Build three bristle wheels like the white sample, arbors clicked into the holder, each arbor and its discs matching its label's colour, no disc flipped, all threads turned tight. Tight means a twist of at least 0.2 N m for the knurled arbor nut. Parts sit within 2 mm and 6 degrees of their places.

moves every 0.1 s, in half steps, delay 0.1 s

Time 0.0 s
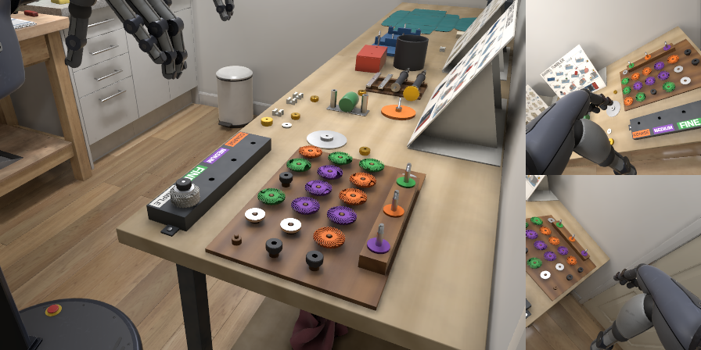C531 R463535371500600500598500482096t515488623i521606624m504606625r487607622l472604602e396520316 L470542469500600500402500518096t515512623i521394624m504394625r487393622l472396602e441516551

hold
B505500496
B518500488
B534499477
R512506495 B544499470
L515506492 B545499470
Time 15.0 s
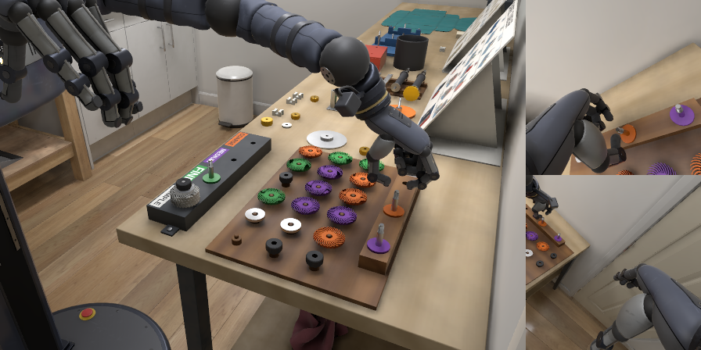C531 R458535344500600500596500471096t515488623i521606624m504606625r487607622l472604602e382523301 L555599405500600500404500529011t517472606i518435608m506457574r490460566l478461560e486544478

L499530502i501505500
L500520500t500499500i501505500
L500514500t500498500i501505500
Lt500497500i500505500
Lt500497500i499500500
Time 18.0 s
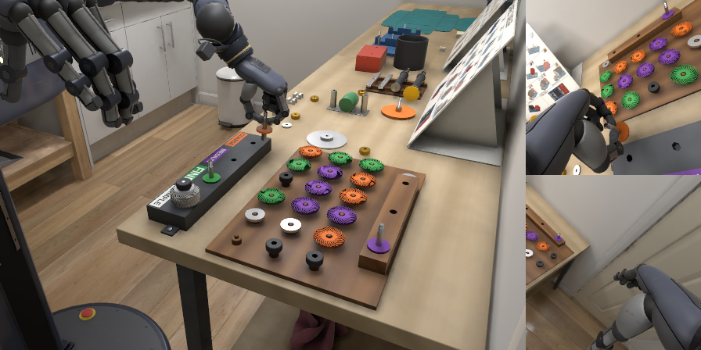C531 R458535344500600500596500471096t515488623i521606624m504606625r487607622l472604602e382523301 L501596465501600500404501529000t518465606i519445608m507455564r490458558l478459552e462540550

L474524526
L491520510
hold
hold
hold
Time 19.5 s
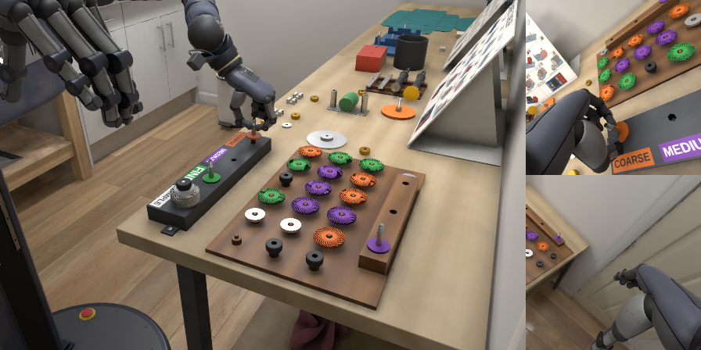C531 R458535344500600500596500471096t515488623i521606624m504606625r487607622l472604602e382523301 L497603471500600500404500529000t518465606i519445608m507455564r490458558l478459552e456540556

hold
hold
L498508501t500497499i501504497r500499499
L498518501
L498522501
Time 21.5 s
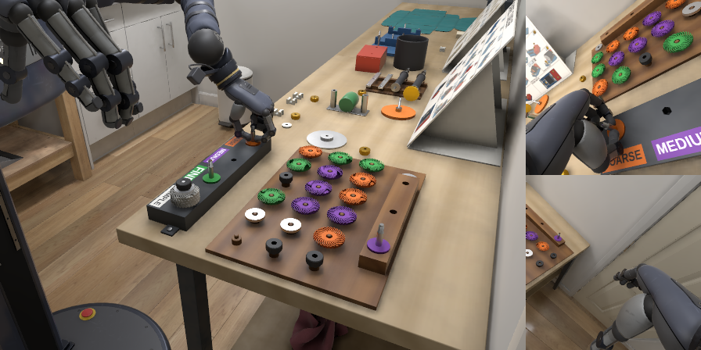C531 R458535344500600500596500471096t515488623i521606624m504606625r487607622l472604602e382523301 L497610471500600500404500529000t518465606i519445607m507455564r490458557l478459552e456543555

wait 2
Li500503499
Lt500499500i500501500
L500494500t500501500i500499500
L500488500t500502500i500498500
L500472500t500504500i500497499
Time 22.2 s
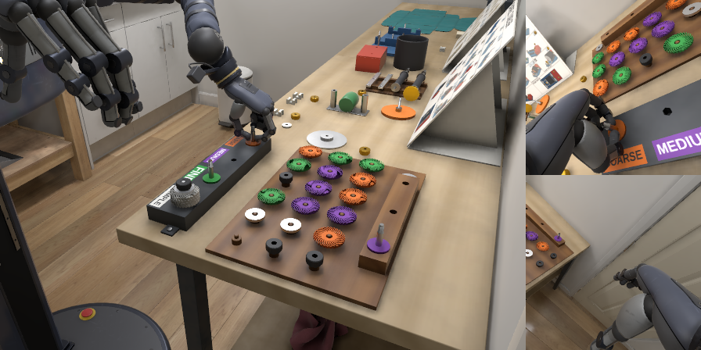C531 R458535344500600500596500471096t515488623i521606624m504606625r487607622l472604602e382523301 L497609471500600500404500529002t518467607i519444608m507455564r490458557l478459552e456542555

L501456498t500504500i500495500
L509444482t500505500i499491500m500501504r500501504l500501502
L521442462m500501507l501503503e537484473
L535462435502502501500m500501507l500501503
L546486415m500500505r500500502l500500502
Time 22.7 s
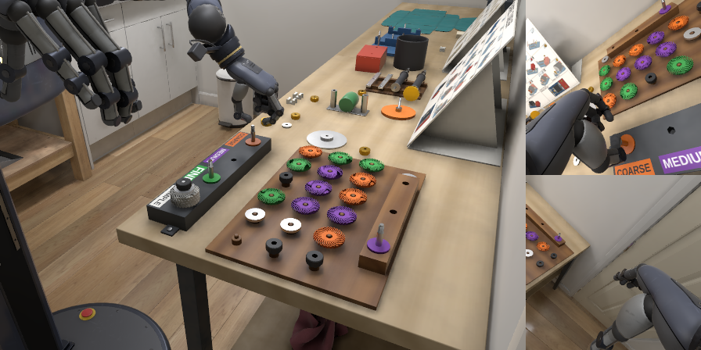C531 R458534345500600500596500471096t515488623i521606624m504606625r487607622l472604602e382523301 L500596465500600500404500529012t517473607i518434608m507457570r490459561l479461555e459539553

L551498406500502500500m500500503r500500502l500500502
L551500406r500500502
L549500406r500500502l501500502
L551500406500502500500r500500502e550504408
L551500406r500500502l500500502
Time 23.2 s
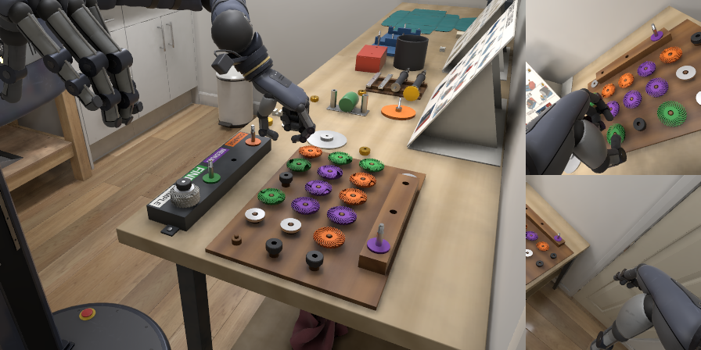C531 R458535344500600500596500471096t515488623i521606624m504606625r487607622l472604602e382523301 L513596440499600500405499530013t518473607i518434608m507457574r490459564l478461557e477543531

L551500406499502498500
L548500408r500501501l500500501
L550498408l501500501
L550498408501502498500r500501501
L550500408e511494399
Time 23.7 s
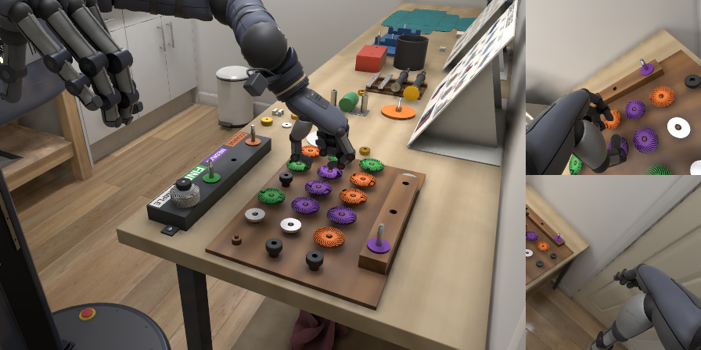C531 R458535344500600500596500471096t515488623i521606624m504606625r487607622l472604602e382523301 L526596415500600500405499532013t518473607i518434608m507457574r490460566l479461559e486544505

L551500406e503492397
L551500406498502499500e496494393
L550500408
L548500416
L536508437
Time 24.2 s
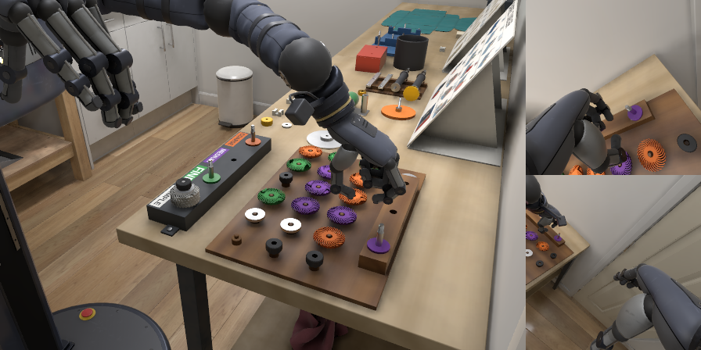C531 R458535344500600500596500471096t515488623i521606624m504606625r487607622l472604602e382523301 L539596390499600501406499533013t518473607i518434608m507457574r490460566l479461560e486542476

L523516463
L510516486
L504506499
hold
hold
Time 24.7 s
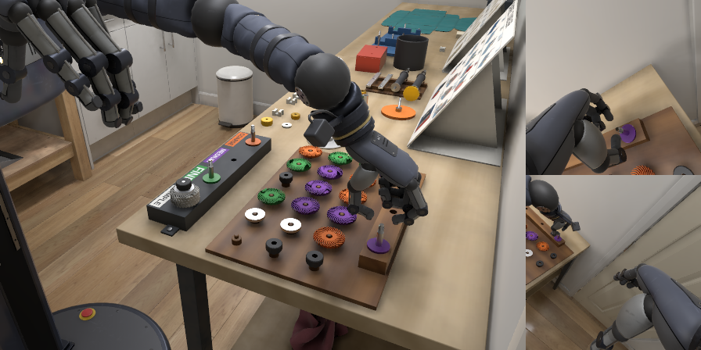C531 R458535344500600500596500471096t515488623i521606624m504606625r487607622l472604602e382523301 L544598383500600500406499533013t518473607i518434608m507457574r490460566l479461560e481543461

L500516500t500496500i500504500
L500530500t500495500i500505500
L500536500500502500500i500505500
L499530502t500497500i500505500
L499520502i501505500
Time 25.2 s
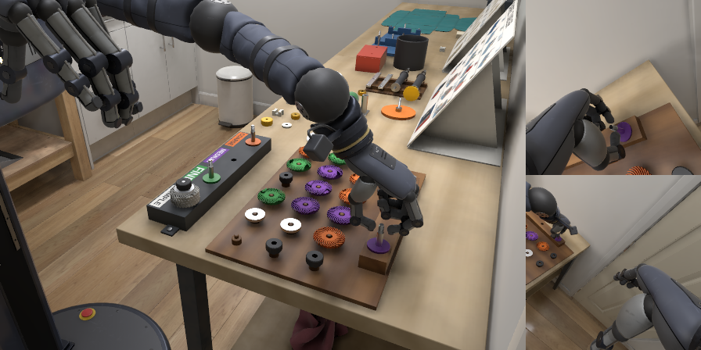C531 R458535344500600500596500471096t515488623i521606624m504606625r487607622l472604602e382523301 L544604383500600500406500534006t518469607i518439608m507457574r490460566l479461560e480546461

L500512500t500498500i501505500
Lt500497500i501505500
Lt500497500i500503500
Lt500500499i500501500
Lt500499498i500502498r500500499l500500499
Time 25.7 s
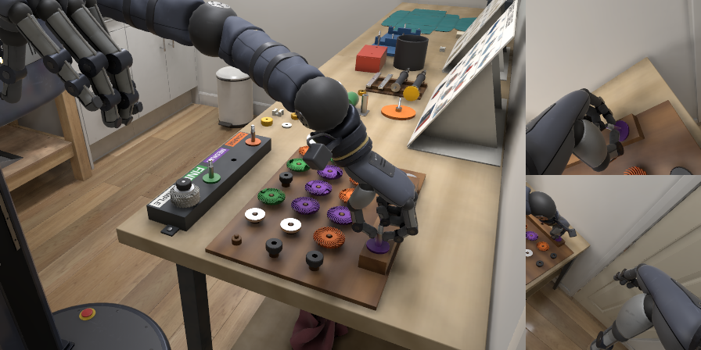C531 R458535344500600500596500471096t515488623i521606624m504606625r487607622l472604602e382523301 L544606382500600500406500534000t517465607i519444608m507457574r490460566l479461560e480547460

Lt501497497i501504497m500500497r500500497l500500497
hold
L499494502t500497499m500500497r500500497l501500497
L499484502m500500497r500500497
L500466500i500504499m500500497r500500497l501499498
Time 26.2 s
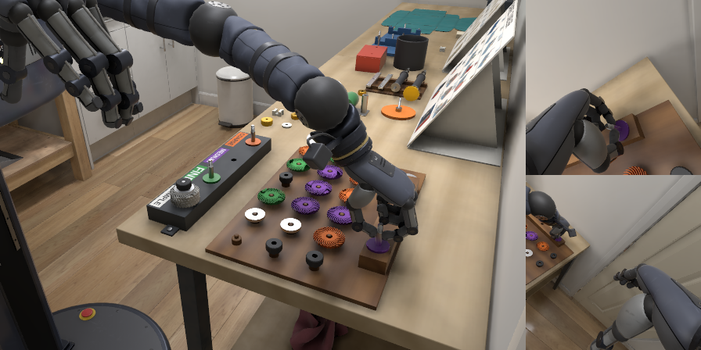C531 R458535344500600500596500471096t515488623i521606624m504606625r487607622l472604602e382523301 L544606383500600500406500534000t518465606i519444607m507457570r490460563l479461556e480547461

L495452503m500500497r500500497l500500498
L479454523e520478549
L460466549t501496498i501505498m500500497r500499498l500499498e529480585
L443484571
L434496581
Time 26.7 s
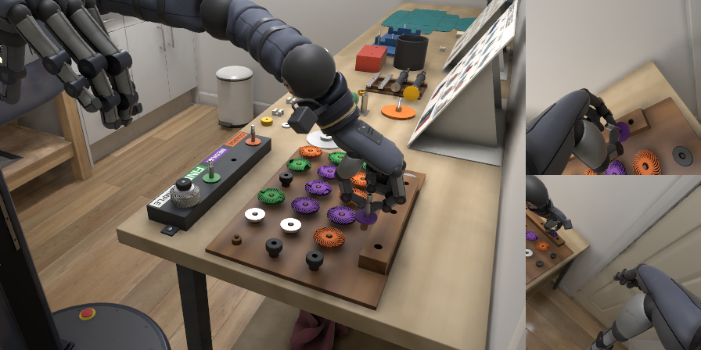C531 R458535344500600500596500471096t515488623i521606624m504606625r487607622l472604602e382523301 L538596389500600500406500534000t518466606i519445608m507457566r490460559l479460553e484543471

L432500583m500499499r500499499
L432502583
L432502583
L432502583e491496593
L432500583
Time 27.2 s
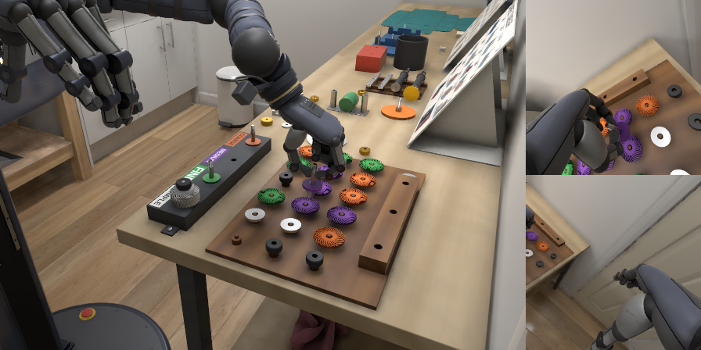C531 R458535344500600500596500471096t515488623i521606624m504606625r487607622l472604602e382523301 L520596411501600500406501534000t518465606i519446608m507456564r490459558l479459553e486544498

L432500583
L430502582
L430500582
L432500583e467494580
L432502583e463488581
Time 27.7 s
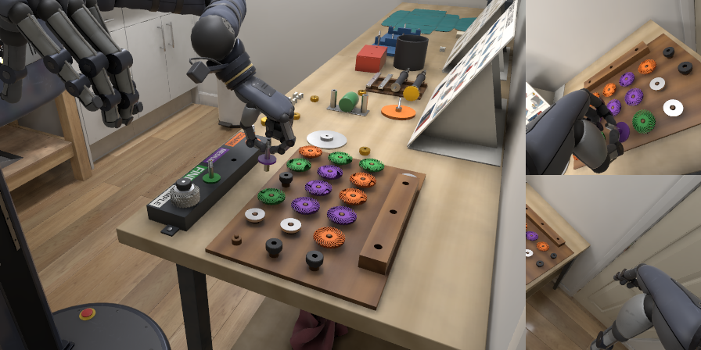C531 R458535344500600500596500471096t515488623i521606624m504606625r487607622l472604602e382523301 L502595433501600500406501534000t518465606i519446608m507456564r490459558l479459553e481544521

L432502583
L436504576
L454516554
L476526529
L491520510
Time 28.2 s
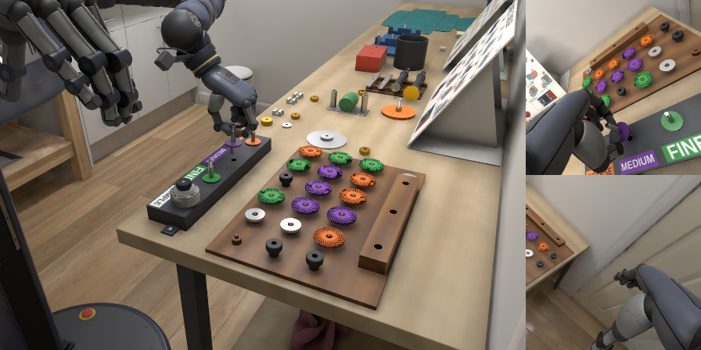C531 R458534345500600500596500471096t515488623i521606624m504606625r487607622l472604602e382523301 L487598451500600500406500534000t518465606i519446608m507456564r490459558l479459553e470543540

hold
L500502500
hold
L502500501
L506498500
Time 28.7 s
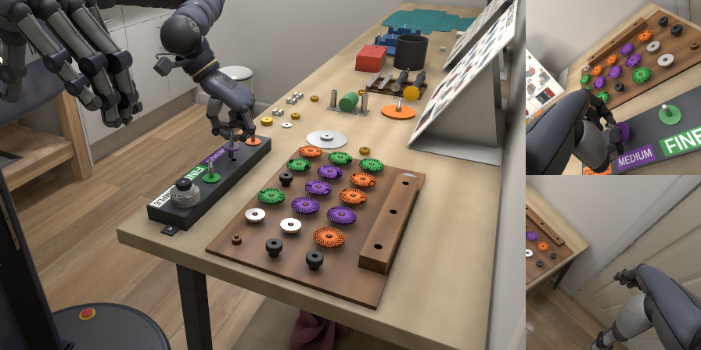C531 R458535344500600500596500471096t515488623i521606624m504606625r487607622l472604602e382523301 L487600452500600500406500534000t518465606i519445608m507456564r490459558l479459553e469544542

L511500499
hold
L502504499t500497499r499499499l500500499
L500508500
L500512500
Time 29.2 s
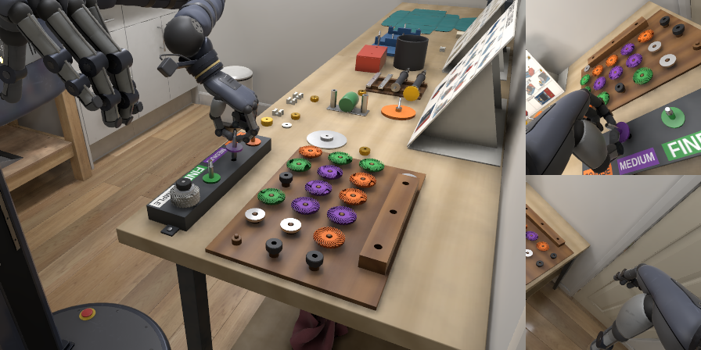C531 R458535344500600500596500471096t515488623i521606624m504606625r487607622l472604602e382523301 L488600452500600500406500534000t518466606i519446608m507456564r490458557l478459552e469544541

L498514501
L496512501
L496506501
hold
hold
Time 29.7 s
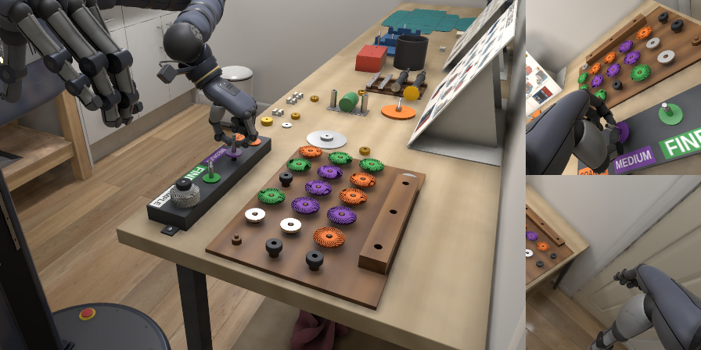C531 R458535344500600500596500471096t515488623i521606624m504606625r487607622l472604602e382523301 L488603452500600500406500534000t517466606i519446608m507456564r490458557l478459552e469546541

hold
L499510502
L498518501
L498522501
L498522499
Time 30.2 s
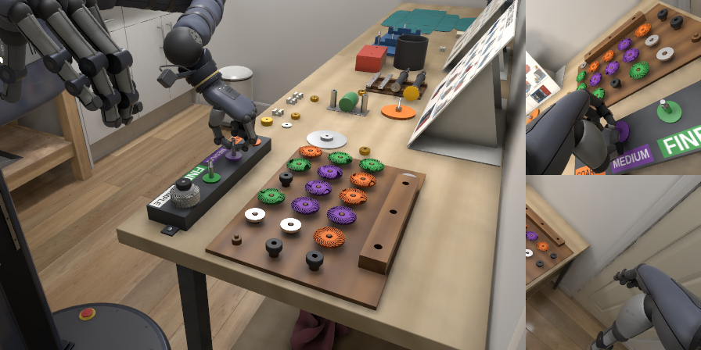C531 R458535344500600500596500471096t515488623i521606624m504606625r487607622l472604602e382523301 L487606452500600500406500534000t517466607i519446608m507456564r490458557l478459552e469547541

L500524500
L498528501e501506496
L499532502
L500530500
L498532501
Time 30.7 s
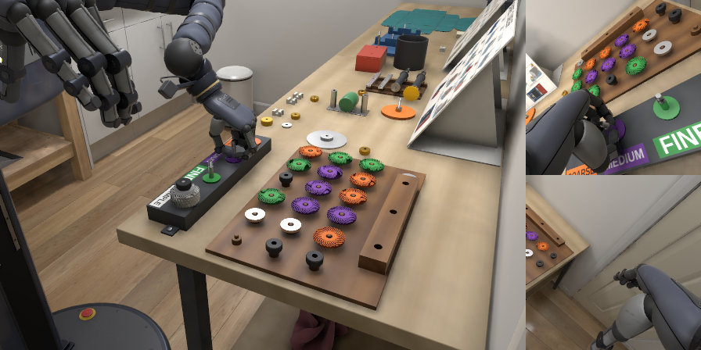C531 R458535344500600500596500471096t515488623i521606624m504606625r487607622l472604602e382523301 L488610452501600500406501534000t518466606i519446607m507456564r490458557l478459552e469548541

L499538502
L499538502
L499536502
L499524502
L499512502
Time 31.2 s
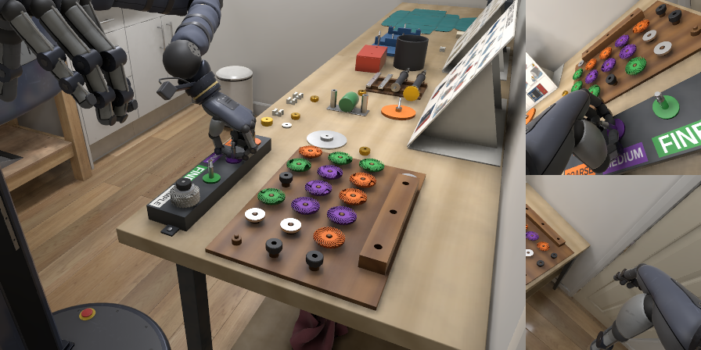C531 R457534345500600500596500471096t515488623i521606624m504606625r487607622l472604602e382523301 L487610452502600498406502534000t518465605i519445606m507456564r490458557l478459552e468549541

L500502500
L500496500
hold
L500498500t501496498
hold
hold
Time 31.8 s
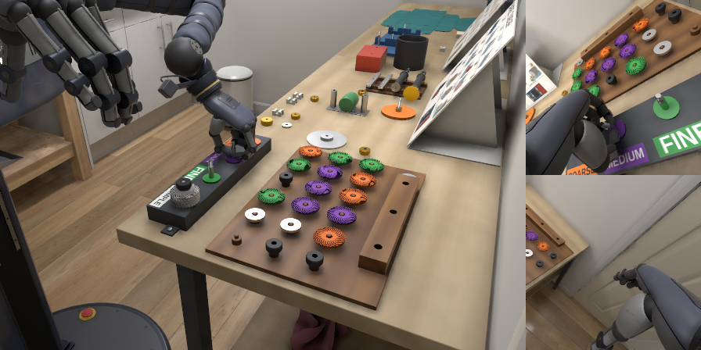C531 R458535344500600500596500471096t515488623i521606624m504606625r487607622l472604602e382523301 L487610452500600500406500534000t518466606i519445608m507456564r490458557l478459552e469549541

Lt500497498i501503498
Lt500499499i500501499
L500494500t500501500i500499500
L500490500t500503500i500498500
L500482500t500504501i500497500
L500476500t500504500i499496500
L500466500t499506501i498490500m500501504r500501504l501502502
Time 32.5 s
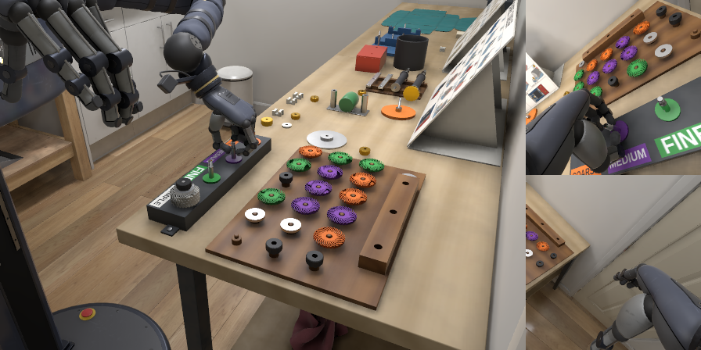C531 R458535344500600500596500471096t515488623i521606624m504606625r487607622l472604602e382523301 L487607452500600500406500534005t518469607i519442608m507456564r490458557l478459552e469548541

L500458500t500503499m500500506l500502505
L499450502m499500506l500501505e503472503
L499450502m499500506r500500502l500500503e504472501
L498456499r500500502l501500502e504476499
L500468500l501500502
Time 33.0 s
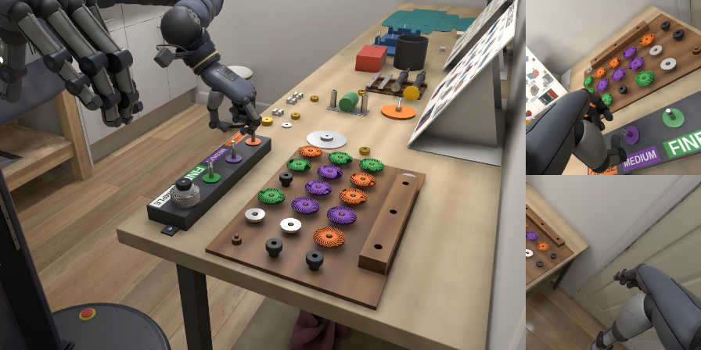C531 R458535344500600500596500471096t515488623i521606624m504606625r487607622l472604602e382523301 L487595452500600500406500534013t518473606i517433608m506456572r490459562l478461557e469542542

L500484500r500500502
L500496500r500500502l500500502
Lm500500501r500500502
hold
Lr500501501
Lt500502504i500497505m500500504
Lt500512514i498485514m499497520
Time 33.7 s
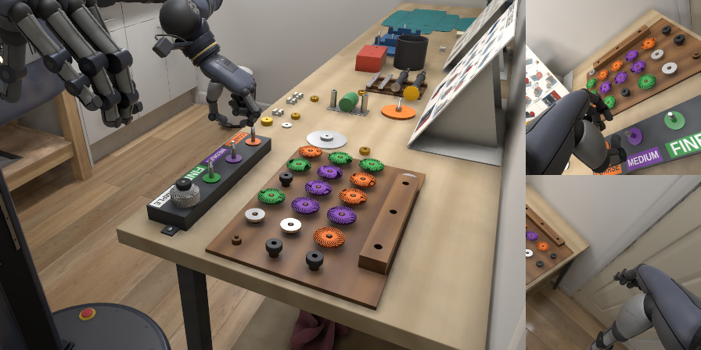C531 R458535344500600500596500471096t515488623i521606624m504606625r487607622l472604602e382523301 L487592452500600500406500534013t518473606i517433608m506457574r490459566l478461560e470540542

Lt499527518i503472516m499476542
Lt500532512i505470509m499445544
Lt499525503i506483502m501447527
Lt498512499i505491499m501462507
Lt498506499m501484500
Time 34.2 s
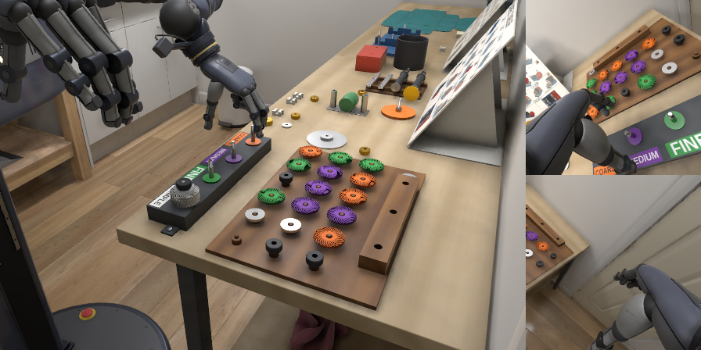C531 R458535344500600500596500471096t515488623i521606624m504606625r487607622l472604602e382523301 L487592452500600500406500534092t517509624i522398625m505404626r490460566l478461560e470540542

hold
Li500499500
L510500492500506500500t499491501i500512501m500509500
L530500483500516500500t499489501i500515501m500512500
L547500472500526500500t500485501i500513500m500511500
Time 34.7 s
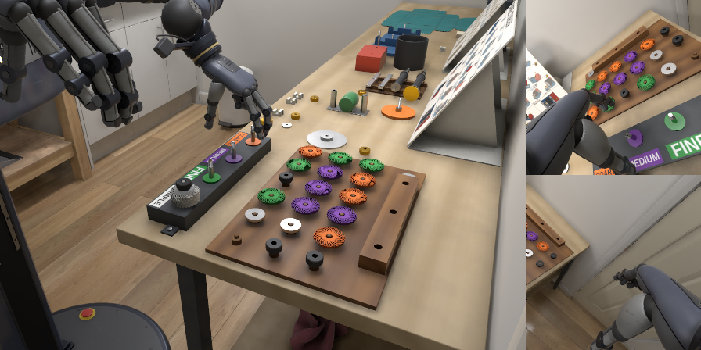C531 R458535344500600500596500471096t515488623i521606624m504606625r487607622l472604602e382523301 L489592451500600500407500537091t515507624i524402626m506400626r490460566l478461560e470540542

L558500464500532500500t500488500i500504500m500511500
L563502461500536500500t500495500i500505500m500505500
L564502462498538499500t500497500m501505500
L564502462498538499500t500496500i500501500m500501500l501500499e520488474
L564502462498538499500t500491500i500501500m500503500r500500497l501500497
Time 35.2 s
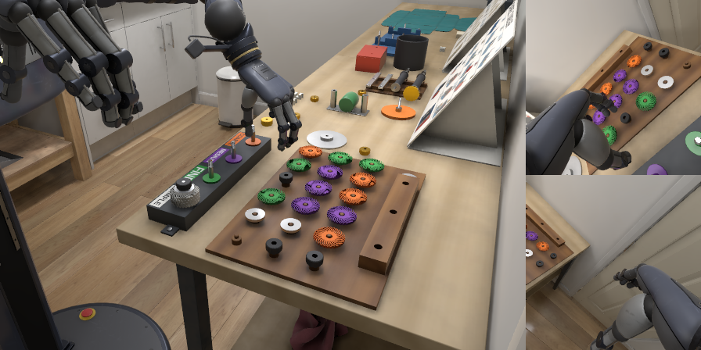C531 R458535344500600500596500471096t515488623i521606624m504606625r487607622l472604602e382523301 L505592441499600500423499564066t515494624i524414625m506412626r490460566l478461560e473539538

L564506462499536498500t500499500m500501500r501500500l501500500
L563516461499536498500i500501500r500500501l500500501
L557528466500538500500t500504500
L550542470500538500500
L542548474501536498500
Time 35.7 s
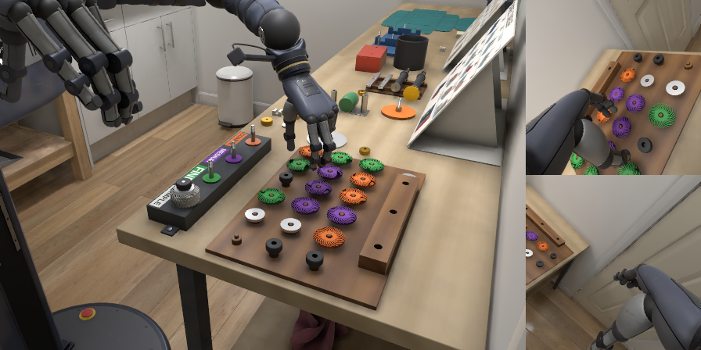C531 R458535344500600500596500471096t515488623i521606624m504606625r487607622l472604602e382523301 L521597431499600500449499586063t515492624i524414625m506413626r490460566l479461560e479539527

L530546481499530498500
L520532489499520498500
L507516498
L500502500500502500500
hold
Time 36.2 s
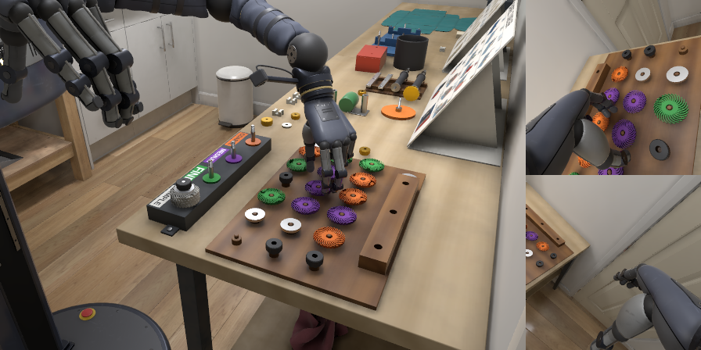C531 R458535344500600500596500471096t515488623i521606624m504606625r487607622l472604602e382523301 L527606428500600500467500594064t515492624i524414625m506413626r490460566l478461560e482545519

hold
L500510500t500495500i500505500m500505500
L499520502
L499522502i500505500m500505500
L499518502t500496500i500505500m500505500
